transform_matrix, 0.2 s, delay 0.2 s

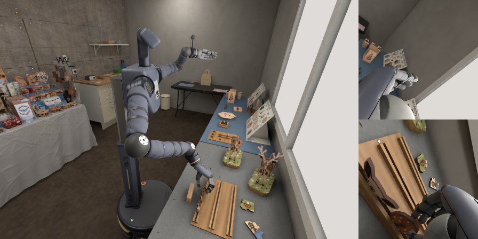R 421 -427 65, -9 -46 -88, 98 -18 0, 20, tips 15 30 124, 21 64 125, 4 65 125, -12 66 122, -28 67 109. L 514 291 669, 96 -25 -14, -25 -97 0, 96, tips 15 12 123, 21 -106 124, 4 -106 125, -13 -107 122, -28 -104 102. Base. Camera 300 -1036 744, -2 90 -43, 100 4 3
right matrix: 0.155 0.984 -0.087 0.421 0.870 -0.178 -0.460 -0.427 -0.468 -0.004 -0.884 0.065; gripper: 0.020; thumb: 0.015 0.030 0.124; index: 0.021 0.064 0.125; middle: 0.004 0.065 0.125; ring: -0.012 0.066 0.122; little: -0.028 0.067 0.109
left matrix: 0.136 -0.250 0.959 0.514 -0.032 -0.968 -0.248 0.291 0.990 0.003 -0.139 0.669; gripper: 0.096; thumb: 0.015 0.012 0.123; index: 0.021 -0.106 0.124; middle: 0.004 -0.106 0.125; ring: -0.013 -0.107 0.122; little: -0.028 -0.104 0.102
base: 0.000 0.000 0.000

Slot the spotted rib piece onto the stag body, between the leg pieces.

right matrix: 0.155 0.984 -0.086 0.421 0.870 -0.177 -0.461 -0.427 -0.469 -0.003 -0.883 0.056; index: 0.022 0.064 0.125
left matrix: 0.136 -0.249 0.959 0.514 -0.031 -0.968 -0.247 0.291 0.990 0.003 -0.139 0.669
